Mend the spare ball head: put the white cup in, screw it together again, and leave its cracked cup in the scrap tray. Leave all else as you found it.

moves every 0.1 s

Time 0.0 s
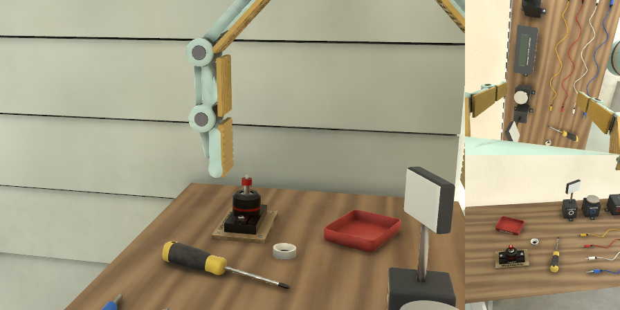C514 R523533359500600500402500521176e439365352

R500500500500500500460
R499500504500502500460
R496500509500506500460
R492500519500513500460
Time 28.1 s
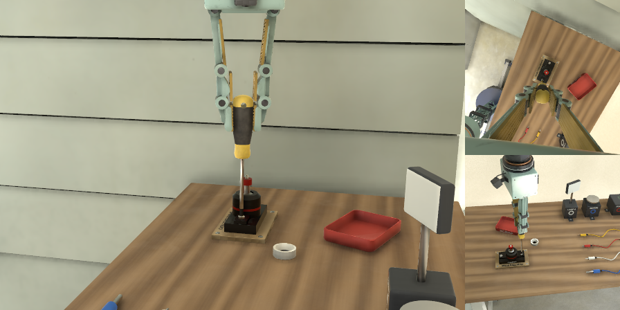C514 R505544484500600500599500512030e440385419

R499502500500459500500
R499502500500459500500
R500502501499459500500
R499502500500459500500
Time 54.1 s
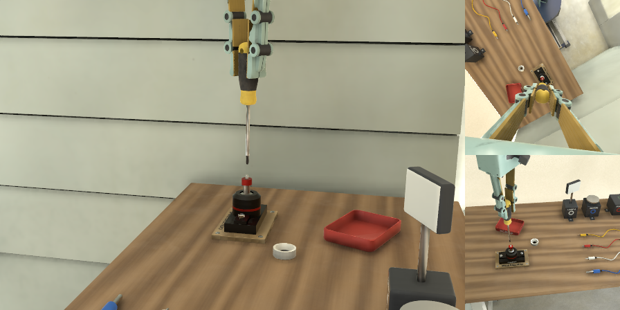C514 R507524496500600500438500578030e436383420

R503505513500539500500
R503509512501540500500
R502510510501540499500
R502512509501540499500
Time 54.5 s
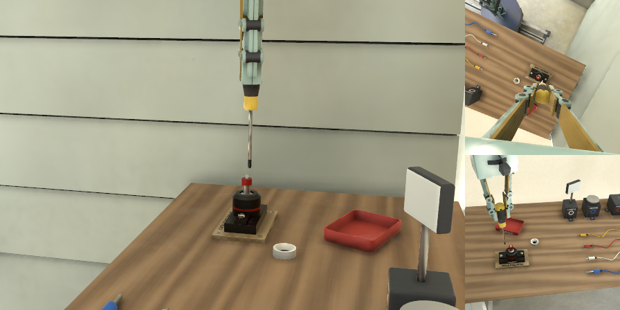C514 R509528501500600500501500600030e438387425

R502513509501540500500
R503512509500540500500
R502511508500540500500
R501510505501539499500
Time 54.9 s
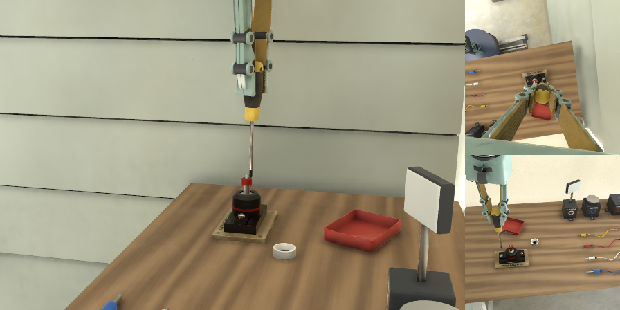C514 R510533505500600499558501582030e440391428

R501510502501539499500
R500508501501540500500
R501509501500540500500
R501508500500540500500
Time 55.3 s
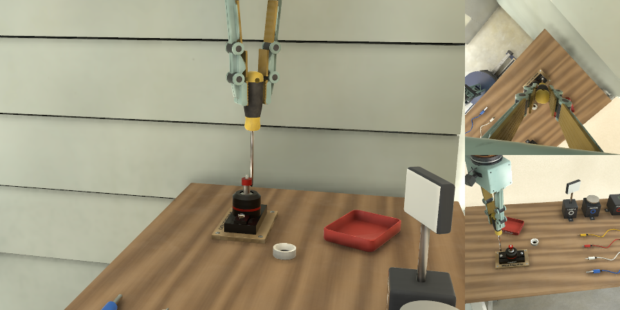C514 R510537505500600500594500534030e441393430

R500508500500539500500
R500508499501539500500
R500508500501538500500
R500506500500530500500
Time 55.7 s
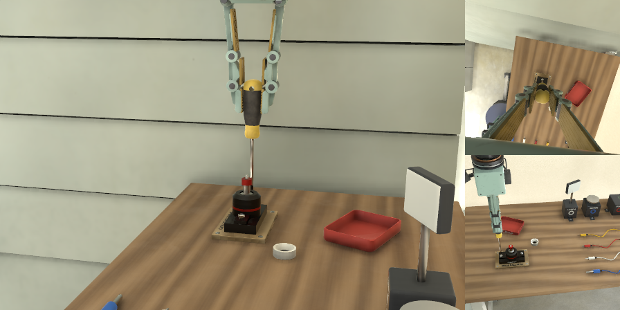C514 R510540505500600501597500478030e442394430

R500505500500520500500
R500503500500511500500
hold
hold
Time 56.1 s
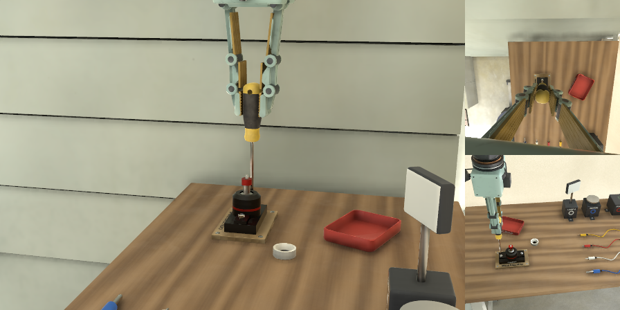C514 R510542505500600501593500464030e443395431

R500502499
R500505499499500500500
R501507499
R500506500
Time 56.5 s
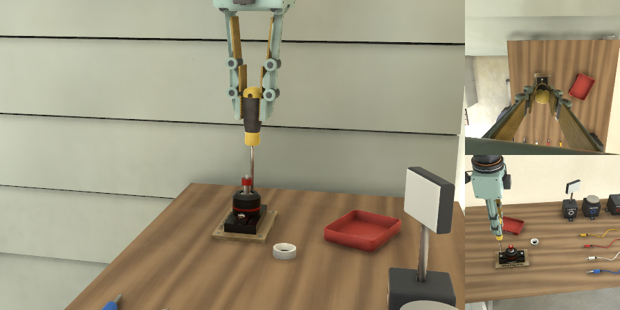C514 R510543505500600500593500464030e443395431

R500504500
hold
hold
R500504500500483500500
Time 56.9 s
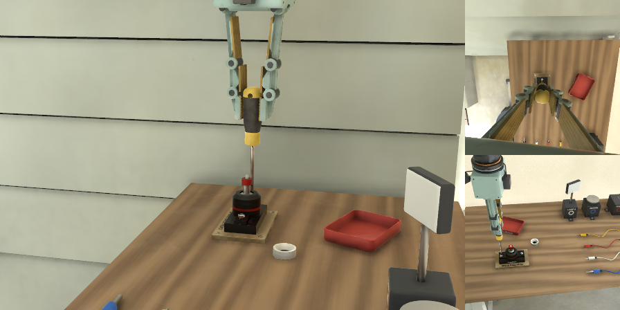C514 R510543505500600500594500467030e443396432

R500504500500466500500
R499504501500460500500
R499504501500459500500
R499504500500459500500
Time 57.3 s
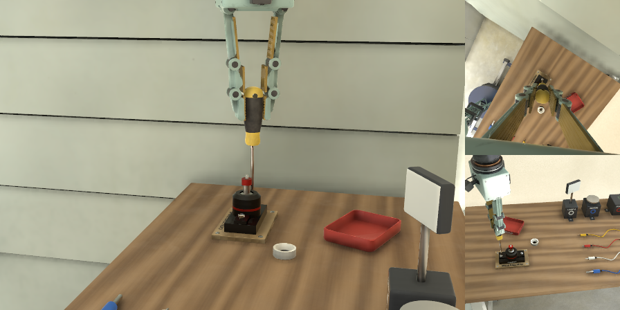C514 R510543505500600499597500526030e443396432

R500504500501459500500
R500504500501459500500
R500502499500459500500
R499501499499460500500
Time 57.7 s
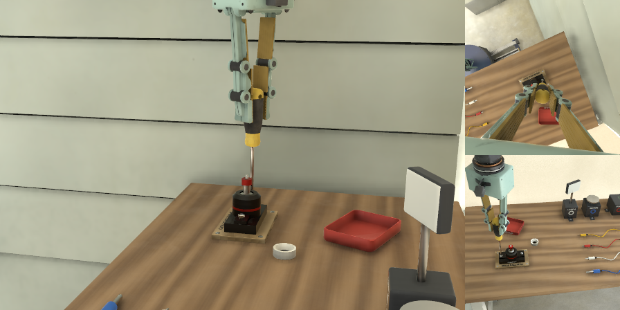C514 R510544505500600501570499572030e443395431

R499501499499459500500
R500502500499459500500
R500502499499459500500
R500501500499460500500
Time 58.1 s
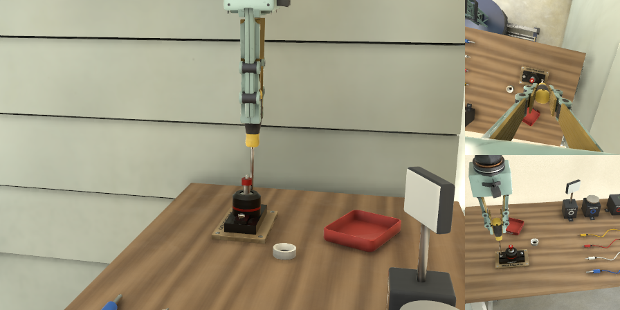C514 R510544505500600501508499600030e443395431

R500500499499460500500
R500500499498459500500
R500500499499460500500
R500500499499460500500
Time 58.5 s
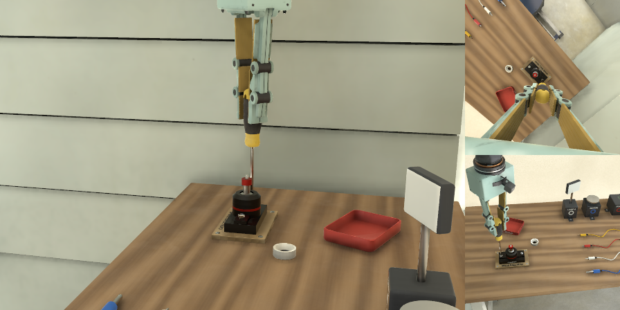C514 R510544505500600502449499586030e443395431

R500500499498460500500
R500500499498460500500
R500500499499460499500
R501500499499460500500
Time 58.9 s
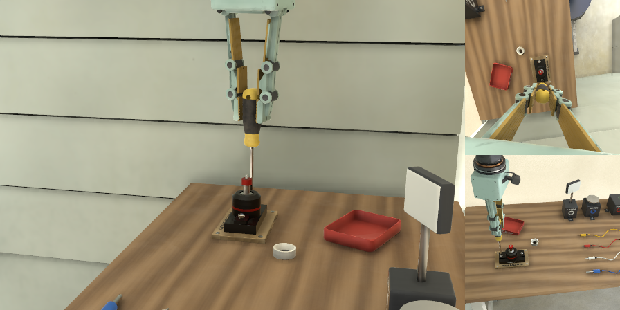C514 R510544505500600502409499542030e443395431

R501500499498460500500
R501501499498459499500
R500501499499460499500
R500501500499460499500
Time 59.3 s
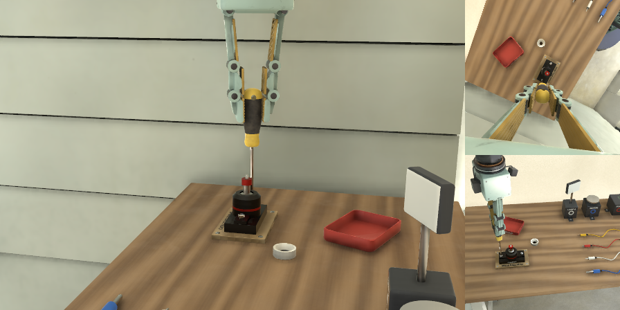C514 R510544505499600501402500482030e443395431

R501501500499460499500
R500501500499459499500
R501501500499459499500
R500501500499460499500
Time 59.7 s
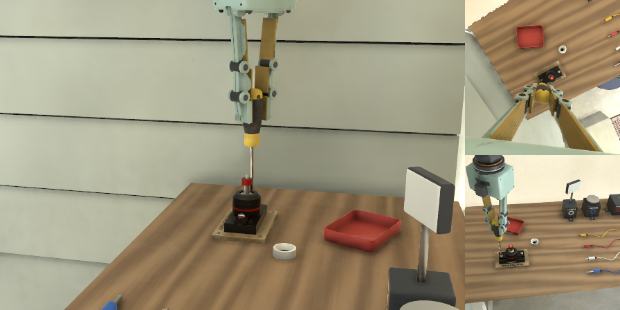C514 R510544505499600501430500428030e444395431

R500501500499460499500
R500499499499465499500
R501496499499480499500
R500493499499499499500
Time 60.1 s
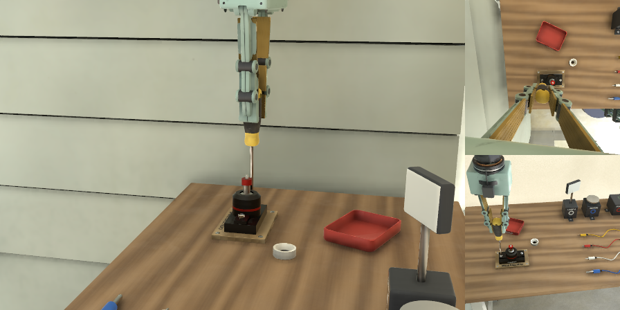C514 R510543505500600500464500407030e443395431

R500494500499520499500
R499498501500535500500
R500501500500540500500
R500500499500540500500
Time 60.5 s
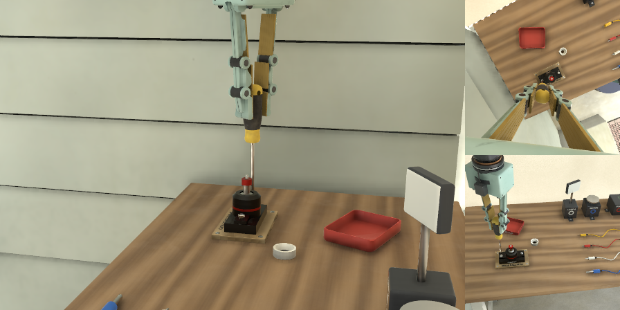C514 R510542505500600500423500436030e443395431

R500500500500540500500
R499500500500540500500
R499500500500540500500
R499499500500540500500
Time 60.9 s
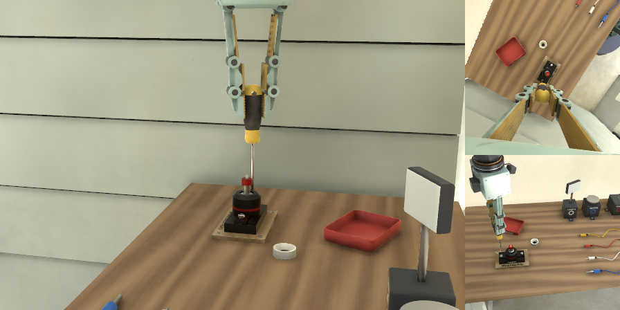C514 R510542505500600500400500492030e443395431

R500499500500540500500
R500500500500540500500
R500500500500540500500
R500500500501540500500
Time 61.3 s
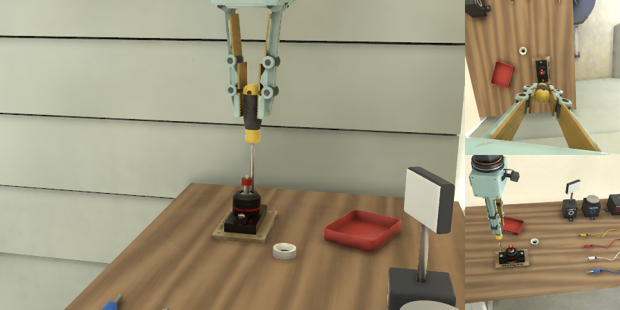C514 R510542505500600500414500550030e443395431

R500500501501540500500
R499500500500540500500
R499500500500540500500
R500500500500540500500
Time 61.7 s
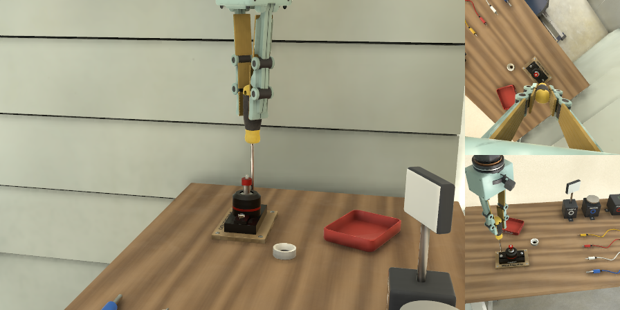C514 R510542505500600500458500591030e442394431

R500499501500540500500
R500500501500540501500
R500500500500540500500
R501500500500540500500
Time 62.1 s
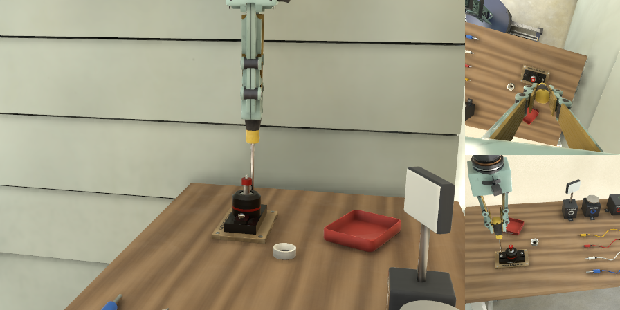C514 R510542505500600500517500598030e443395431

R500499501500541500500
R500500501500540500500
R500500500500540500500
R500499500500540500500
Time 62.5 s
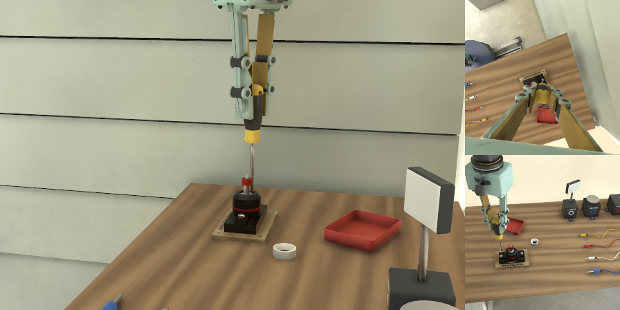C514 R510542505500600500571500571030e443395431

R500499500500540500500
R501500500500540500500
R501500500500540500500
R500500500500541500500
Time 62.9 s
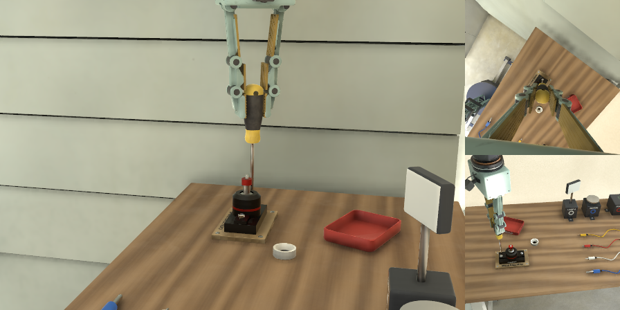C514 R510542505499600500599501517030e443395431

R500500500500541499500
R501500500500540499500
R500501500500532500500
R500504500500516500500
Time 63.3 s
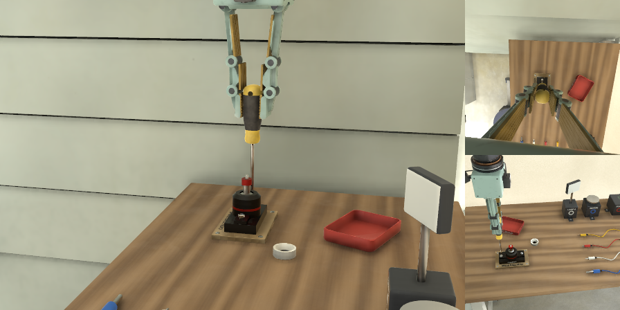C514 R510542505500600500595500468030e443395431

R500506500
hold
R500503500500500500500
hold
hold
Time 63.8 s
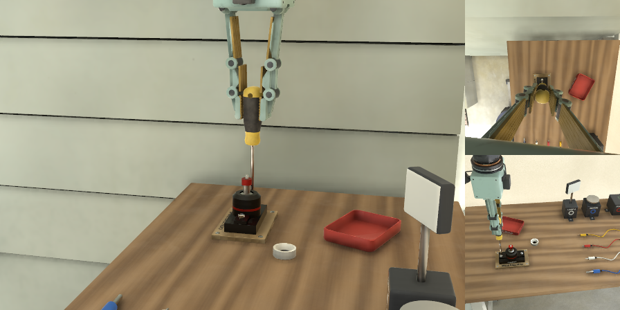C514 R510543505500600500593500464030e443396432

R500503499501483500500
R500502500500465500500
R499502500500459500500
R499501500500459500500
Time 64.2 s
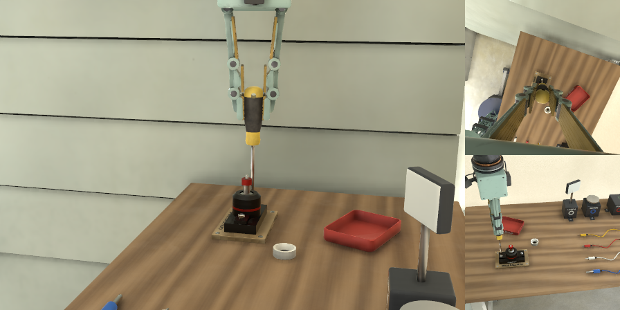C514 R510543505500600500600500503030e443395432

R499501499500459500500
R500501500500459500500
R500500500499459500500
R500500500499460500500
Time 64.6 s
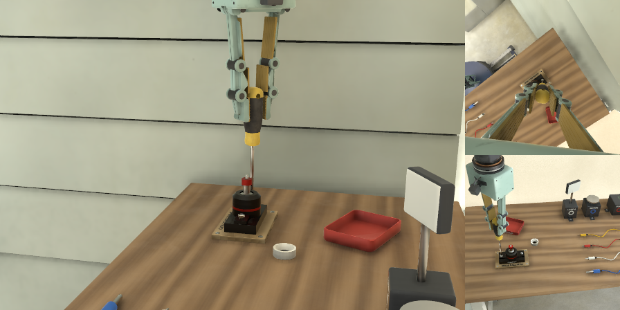C514 R510543505500600501579500561030e443395431

R500500500499460500500
R500500499500460499500
R499500499500460499500
R500500499500460499500
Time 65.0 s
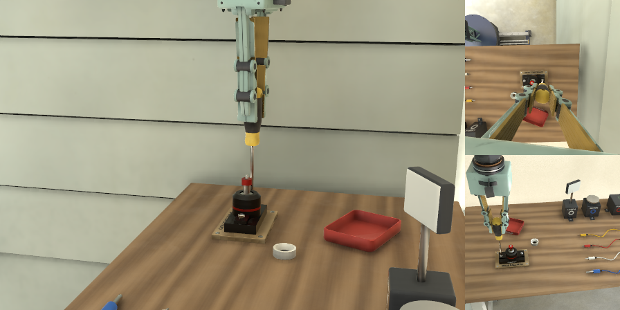C514 R509543505500600501530499595030e443395431

R501500500499459500500
R501500500499459500500
R500500500499460499500
R499500499500460499500
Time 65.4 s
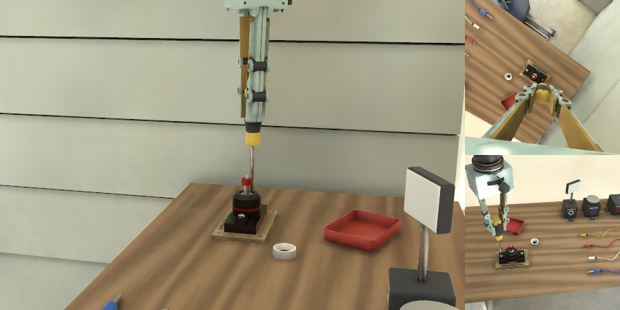C514 R510543505499600500470500595030e443395431

R500500499500460499500
R501500499500460500500
R501500500499460500500
R500500500499461499500
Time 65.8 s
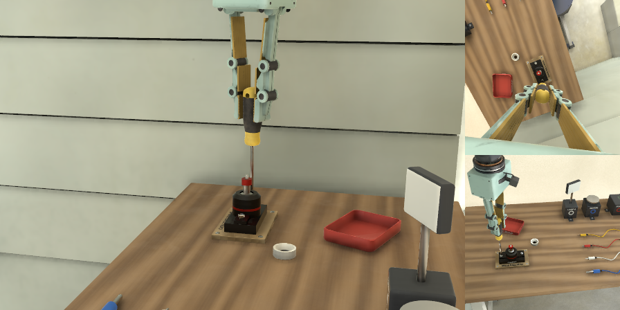C514 R510543505499600500420499560030e443395431

R500500500499461499500
R500500499500460499500
R501500500500460500500
R501500500500460500500
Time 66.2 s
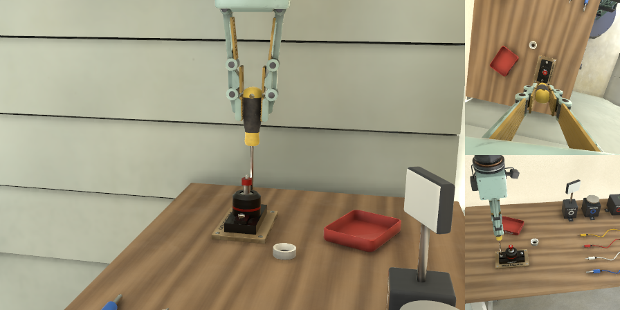C514 R510544505500600500401500512030e443395431

R500500500499460499500
R500500500499460499500
R500500500500460499500
R501500500500460500500
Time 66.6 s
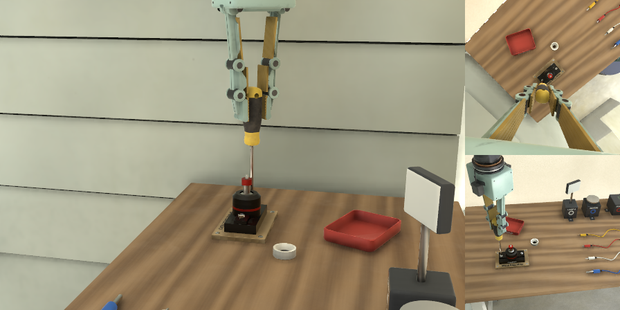C514 R510543505500600500412500453030e443395431

R501500499500460500500
R500500500499460500500
R500499500499465499500
R500496500499480499500
